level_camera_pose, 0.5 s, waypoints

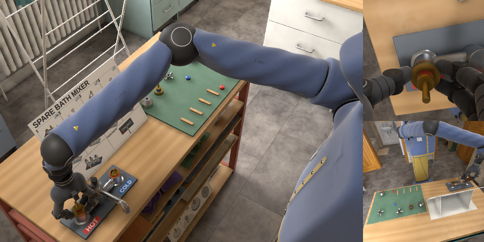R -350 1114 619, 0 100 0, 73 0 68, 30, tips 0 -26 176, 15 26 177, -15 26 177. Base. Camera 1192, -1 74 67, 100 1 0
R413779405500600500573500568030t500500500i500500500m500500500 B500500500

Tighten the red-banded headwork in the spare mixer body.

R413779405500600500595500470015t500527489i500479492m500480493
